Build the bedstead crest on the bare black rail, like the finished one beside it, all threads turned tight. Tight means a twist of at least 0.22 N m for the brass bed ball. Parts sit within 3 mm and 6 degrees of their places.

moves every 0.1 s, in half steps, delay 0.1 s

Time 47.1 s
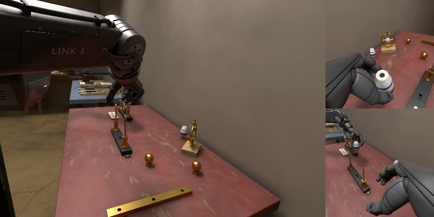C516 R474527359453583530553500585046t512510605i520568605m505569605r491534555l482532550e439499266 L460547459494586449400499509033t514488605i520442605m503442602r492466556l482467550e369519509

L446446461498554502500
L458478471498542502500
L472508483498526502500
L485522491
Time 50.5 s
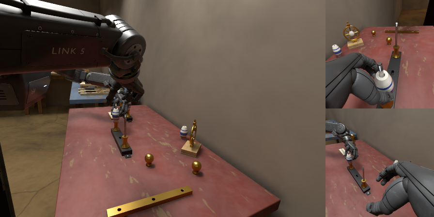C516 R474527359453583530553500585046t512510605i520568605m505569605r491534555l482532550e439499266 L448568451474585454411498545033t514488605i520442605m503442602r492466556l482467550e369527507

hold
L498500500t499498500i500503500m500502500
Lt499500500i500500501m500500501
Lt500501500i500499500m500499500
Lt500501500i500498500m500498500
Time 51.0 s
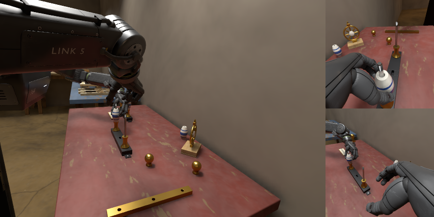C516 R474527359453583530553500585046t512510605i520568605m505569605r491534555l482532550e439499266 L448568451475585454411498545035t514489605i520442605m503442602r492466556l482467550e369527507

Lt500502500i500497500m500497500
L498498500t500503500i500497500m500497500
L499488504t499507500i500489500m500490502
L505474509t499506499i500487500m501488502
L515450519500498500500m501489502
L530432525500494500500
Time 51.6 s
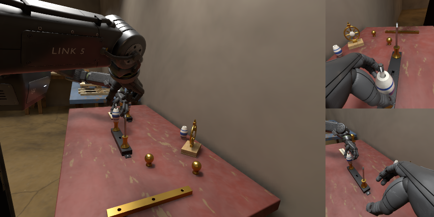C516 R474527359453583530553500585046t512510605i520568605m505569605r491534555l482532550e439499266 L448567452474585454411498545051t514495605i520431606m504432604r492466556l482467550e369526507

L561444524500480500500t499500500m501497501
L592468517500466500500
L614492509500458498500
L623504504502452498500
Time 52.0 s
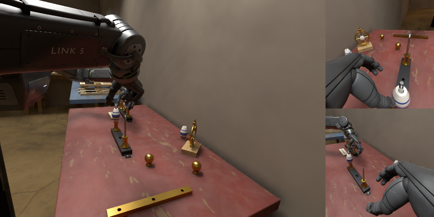C516 R474527359453583530553500585046t512510605i520568605m505569605r491534555l482532550e439499266 L458558456479585452407497537058t513496604i520426605m505426605r492466556l482467550e374526507

L625510502502450498500
L627512503503450496500
L628512501503450496500
L628512501503450496500
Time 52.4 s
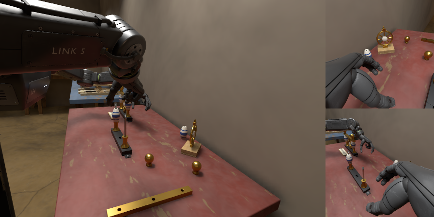C516 R474527359453583530553500585046t512510605i520568605m505569605r491534555l482532550e439499266 L480559457493585448401497510058t513496605i520426605m505426605r492466556l482467550e388531502

L628514501503448496500e591512454
L628514501503448496500
L626514501505450497500
L626512501504450499500
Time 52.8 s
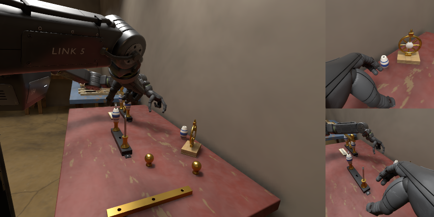C516 R474527359453583530553500585046t512510605i520568605m505569605r491534555l482532550e438499266 L502562457508586449402498480058t513496605i520426605m505426605r492466556l482467550e403534495

L624512500504450499500
L616516499502454498500
L590530497503464496500
L560544494503474496500
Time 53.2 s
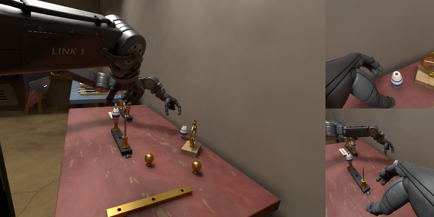C516 R474527359453583530553500585046t512510605i520568605m505569605r491534555l482532550e438499266 L524564458521586455411498454058t513496605i520426605m505426605r492466556l482467550e420533482

L534546493
L515542494
R498498502 L505526497
hold
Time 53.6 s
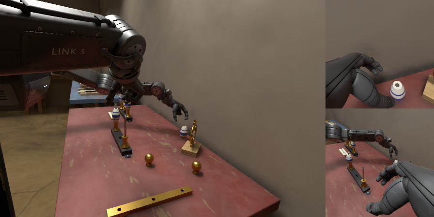C516 R474527359453583530553500585046t512510605i520568605m505569605r491534555l482532550e438499266 L533571457527587458417499445058t513496605i520426605m505426605r492466556l482467550e426535473

hold
L496500499
hold
hold
L500508498
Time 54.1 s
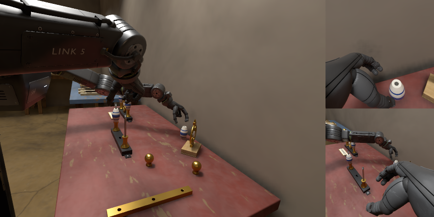C516 R474527359453583530553500585046t512510605i520568605m505569605r491534555l482532550e438499266 L533573456528587458417500444058t513496605i520426605m505426605r492466556l482467550e426535473

L503518492
L507532485502500500500
L509542481
L512548478
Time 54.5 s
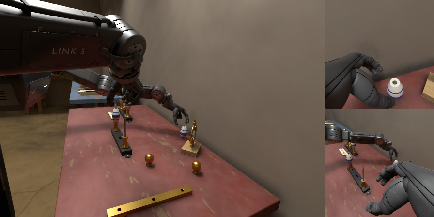C516 R474527359453583530553500585046t512510605i520568605m505569605r491534555l482532550e438499266 L534576455528587459417500444058t513496605i520426605m505426605r492466556l482467550e427536471

L512546478
L509540481
L507530485
L503518492
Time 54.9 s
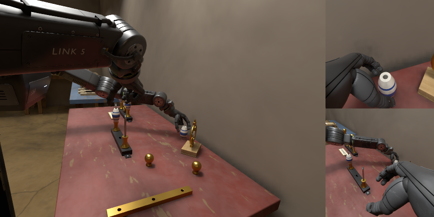C516 R474527359453583530553500585046t512510605i520568605m505569605r491534555l482532550e438499266 L537584451527587459417500444058t513496605i520426605m505426605r492466556l482467550e430537464

hold
hold
hold
Lt500493500i498505500m498505500
Lt500489500m498503501
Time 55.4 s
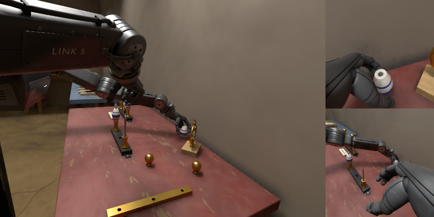C516 R474527359453583530553500585046t512510605i520568605m505569605r491534555l482532550e438499266 L537586450527587459417500444058t513496605i520426605m505426605r492466556l482467550e431537462

L496498499i500504501m498504501
Li501506500m499506499
Li501506500m500506499
Lt499496500i500506500m500506499
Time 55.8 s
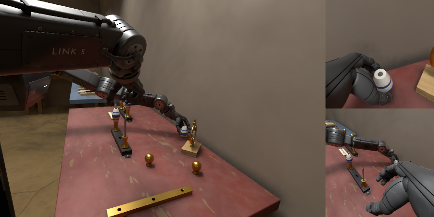C516 R474527359453583530553500585046t512510605i520568605m505569605r491534555l482532550e438499266 L537586450527587459417500444043t513487605i519431606m503430606r492466556l482467550e431538462

Lt499495500i500506500m500506499
Li500506499m500506498
Li500506499m500506498
Lt500498499i500506499m500506498
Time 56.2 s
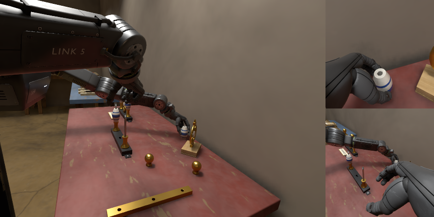C516 R474527359453583530553500585046t512510605i520568605m505569605r491534555l482532550e438499266 L537586450527587459417500444035t512485605i520438606m503437604r492466556l482467550e431538462

Lt500499499i500506499m501506498
Li499506499
Lt501496499m501506498
Lt502492499
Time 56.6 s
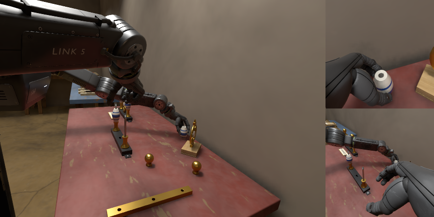C516 R474527359453583530553500585046t512510605i520568605m505569605r491534555l482532550e438499266 L537586450527587459417500444034t512488604i520441605m503441603r492466556l482467550e431538462

L496492501t503488499
L496482501
L498462502e502484514
L498442502t499496500
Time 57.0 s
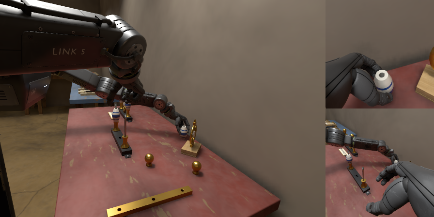C516 R474527359453583530553500585046t512510605i520568605m505569605r491534555l482532550e438499266 L537586450527587459417500444033t513488604i519442605m504442603r492466556l482467550e431538462

L496434501t498494500
L496442501t497491499
L496460501t497490499
Lt499488499
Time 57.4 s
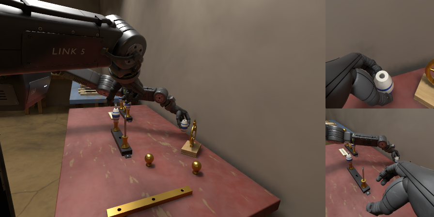C516 R474527359453583530553500585046t512510605i520568605m505569605r491534555l482532550e438499266 L537576450528587459417500444034t512488605i519442605m504442603r492466556l482467550e430534466

hold
hold
hold
hold
L487490496498504500500
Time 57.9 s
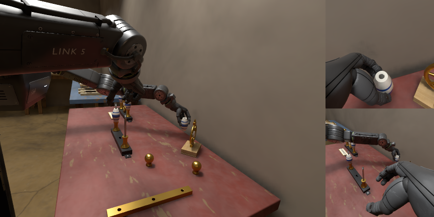C516 R474527359453583530553500585046t512510605i520568605m505569605r491534555l482532550e438499266 L537574450527587459417500444033t510487605i519442605m503441603r492466556l482467550e430534467

L476482488498510500500
L452470474498522502500
L432458460498532502500
L413448451497540504500e455502562
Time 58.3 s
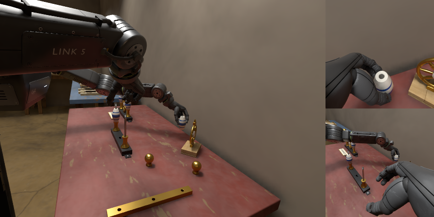C516 R474527359453583530553500585046t512510605i520568605m505569605r491534555l482532550e438499266 L533571447524587457413499451033t510487605i519442605m503441603r492466556l482467550e428535470

L402440443497546504500e455494562
L397438438497548504500
L395436438495550503500
L395436438495550505500
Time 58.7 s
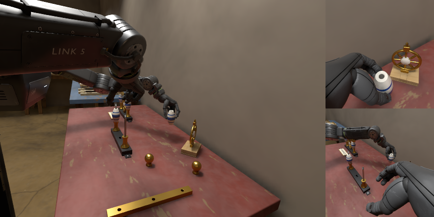C516 R474527359453583530553500585046t512510605i520568605m505569605r491534555l482532550e438499266 L516561437511587451403498474033t510487605i519442605m503441603r492466556l482467550e420535481

L395436438497550506500
L395436436497550506500
L397436436497550506500
L397436436497550506500
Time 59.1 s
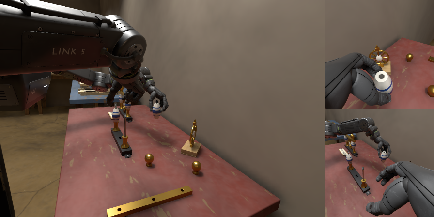C516 R474527359453583530553500585046t512510605i520568605m505569605r491534555l482532550e438499266 L498551427495586449400495502033t510487605i519442605m503441603r492466556l482467550e415533487

L397436436497550506500e500472514
L395436436499550506500e505456517
L399440439499548506500e507446519
L411462447499542504500e508452513
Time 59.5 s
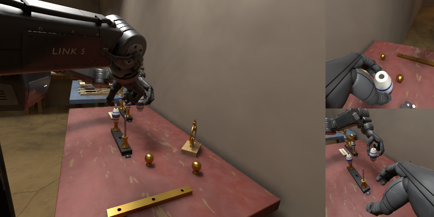C516 R474527359453583530553500585046t512510605i520568605m505569605r491534555l482532550e439499266 L481540416478585453405493531033t510487605i519442605m503441603r492466556l482467550e414529490

L430486458499534504500e505472507
L456512474499522504500
L476524486
L490522496
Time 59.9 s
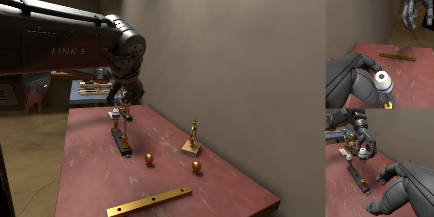C516 R474527359453583530553500585046t512510605i520568605m505569605r491534555l482532550e439499266 L470538409469585458412491547033t510487605i519442605m503441603r492466556l482467550e415523492

L496510499498502500500
hold
hold
hold
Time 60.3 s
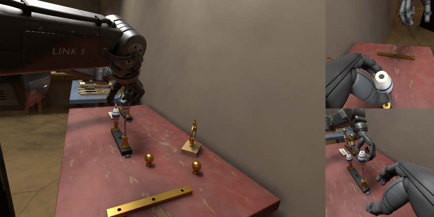C516 R474527359453583530553500585046t512510605i520568605m505569605r491534555l482532550e439499266 L469541409468585457413491548033t510487605i519442605m503441603r492466556l482467550e414524492

L498506502
L498512502
L496516501
L496514501
L498512502
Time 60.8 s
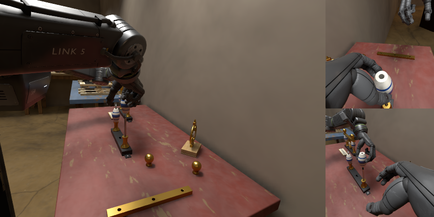C516 R474527359453583530553500585046t512510605i520568605m505569605r491534555l482532550e439499266 L469542409468585457413491548033t510487605i519442605m503441603r492466556l482467550e414525492

L498510502
L498510502
L498508502
L498506502
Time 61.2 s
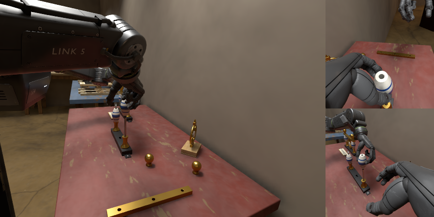C516 R474527359453583530553500585046t512510605i520568605m505569605r491534555l482532550e439499266 L469545409468585457413491548033t510487605i519442605m503441603r492466556l482467550e413526492

hold
hold
hold
L498508500
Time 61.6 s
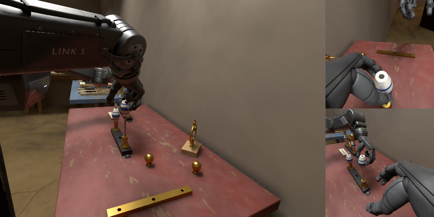C516 R474527359453583530553500585046t512510605i520568605m505569605r491534555l482532550e439499266 L469546409468585457413491548033t510487605i519442605m503441603r492466556l482467550e413527492

L496522499
L496536499
L498550502502500500500
L498566502
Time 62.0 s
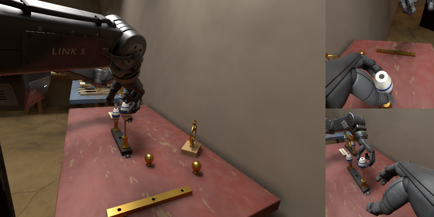C516 R474527359453583530553500585046t512510605i520568605m505569605r491534555l482532550e439499266 L469550408468585457413491549033t510487605i519442605m503441603r492466556l482467550e412529491

L498578502
L496576501
L496566501
L498548502
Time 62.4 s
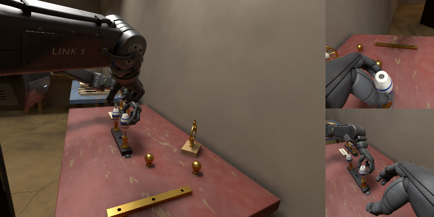C516 R474527359453583530553500585046t512510605i520568605m505569605r491534555l482532550e439499266 L469563409467585458413491549033t510487605i519442605m503441603r492466556l482467550e410534490

L498530500
L498516500
hold
hold
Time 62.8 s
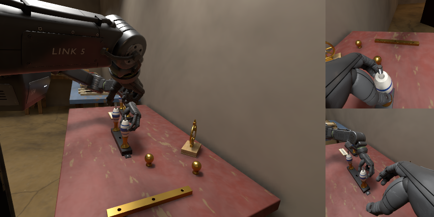C516 R474527359453583530553500585046t512510605i520568605m505569605r491534555l482532550e439499266 L469568409468585458413491548033t510487605i519442605m503441603r492466556l482467550e408537490

hold
R505500507498506500500t500503500i500497500m500498500 Lt502498500i500503500m500504499
R517502517498512500500t500505500i500495500m500496500 Lt501499500i500501500m500501500
R537506533496524497500i500495500m500495500 Lt500501500i500499500m500499500
R557510548493534495500t500504500m500495500e542474527 L498500502i500498500m500498500
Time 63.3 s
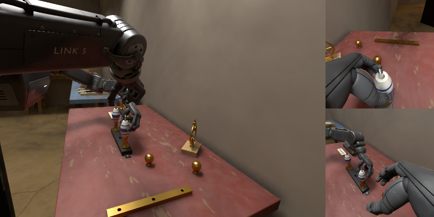C516 R475528360454583531556500583043t512512605i520566605m505567605r491534555l482532550e439499267 L469568408468585458413491548035t510488605i519442605m503441603r492466556l482467550e408537490

R575512563491544494500t500504500i500498500m500499500e560464542 Lt500501500i500498500m500498500
R585514573489552494500t500501500m500499500e570454556 L498498502t500502500i500497500m500497500
R591514578489556494500t500503500i500498500m500499500 L501488506t500505500i500493500m500494501
R592516578487558494500t500500499i500499500 L504472511t501509500i500487500m501487502
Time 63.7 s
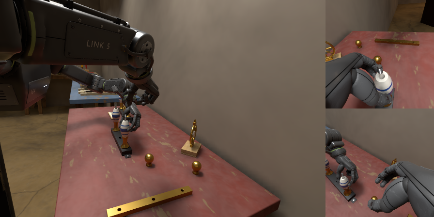C516 R487530369463585536573503568035t513516605i520563605m505564605r491534555l482532550e448493273 L469568409468585458413491548038t510490605i520439605m503439603r492466556l482467550e408537490

R594514578487558496500t500500499i500501500 L509444522t502506500i500488500m501489502e508468513
R594514580488558498500t500499500i500501500 L509420532500500498500
R596514581488558498500 L499398544t502500499m501497500
R594516580488558498500e566460627 L485390554503500496500
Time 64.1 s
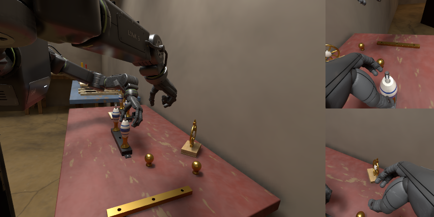C516 R504533382476589539591507540034t513516604i520563605m505562605r491534555l482532550e461485287 L471561412468585458413491548058t511497605i520427606m504427605r492466556l482467550e409533491

R596516581488558500500 L469386562503500496500
R594514580488560502500 L460390568505502495500
R596516581487560504500 L453400577505502495500
R596516581487560504500 L447414587505502495500e433432550
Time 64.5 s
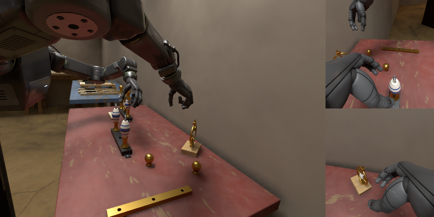C516 R522537396488592538599510507034t513516605i520563605m505562605r491534555l482532550e472480309 L467542422470587460413492548058t512496604i520426605m505426605r492466556l482467550e405523498

R592516578489556504500 L441432598505502495500e413440550
R583518573489552504500 L438448605507502493500e401448545
R560530556493540503500 L433468611507502493500
R536544538496526501500 L430482614508502491500
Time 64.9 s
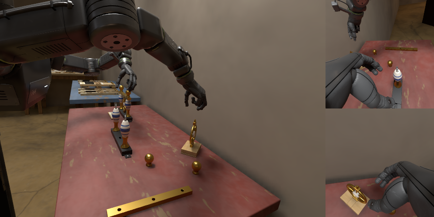C516 R538540409496594534596514474034t513516605i520563605m505562605r491534555l482532550e477482336 L458529438474589463413494548058t512496604i520426605m505426605r492466556l482467550e391513506

R517548519498514500500 L430492614508502491500
R507540507 L431496612508502491500
R502524500 L433500611509502493500
L436500605507502493500
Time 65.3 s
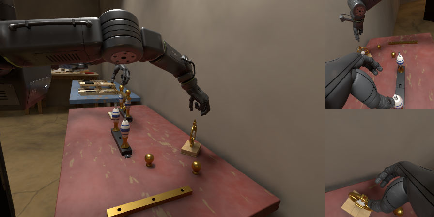C516 R543547415499595532592514463034t513516605i520563605m505562605r491534555l482532550e477489348 L447527458479592467413497549058t512496604i520426605m505426605r492466556l482467550e370508511

L446500592507500495500
L452500579507500495500
R498500498 L458498568
L461498563505502495500
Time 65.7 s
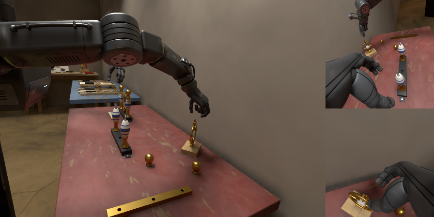C516 R544549415499595532592514462034t513516605i520563605m505562605r491534555l482532550e477490349 L438527475482594470413499549058t512496604i520426605m505426605r492466556l482467550e354502509

L464498561505502495500
L464500559
L468498549505500497500
L473498538
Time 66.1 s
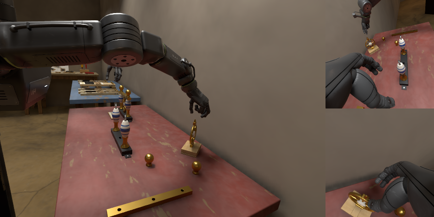C516 R544549415499595532592514462034t513516605i520563605m505562605r491534555l482532550e477490349 L431527486485595472413501550058t512496604i520426605m505426605r492466556l482467550e346498507

L484498522
hold
hold
hold
